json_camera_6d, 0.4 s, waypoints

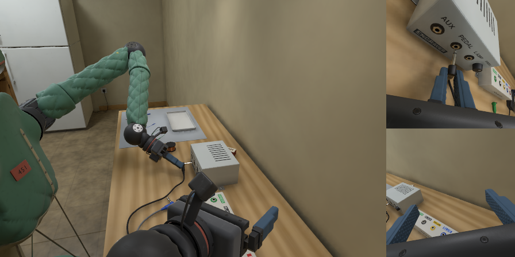R 78 129 411, 63 -13 76, 78 14 -62, 110. L -52 140 914, 82 57 0, 18 -26 -95, 12. Camera 570, 0 -90 -44
{"right": {"position": [0.078, 0.129, 0.411], "rotation": [0.028, -0.981, -0.192, 0.775, 0.142, -0.615], "gripper": 0.110}, "left": {"position": [-0.052, 0.140, 0.914], "rotation": [0.544, -0.780, 0.311, 0.178, -0.255, -0.950], "gripper": 0.012}}

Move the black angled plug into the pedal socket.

{"right": {"position": [0.079, 0.128, 0.412], "rotation": [0.027, -0.981, -0.190, 0.775, 0.141, -0.616], "gripper": 0.110}, "left": {"position": [-0.040, 0.140, 0.916], "rotation": [0.543, -0.784, 0.302, 0.170, -0.250, -0.953], "gripper": 0.000}}
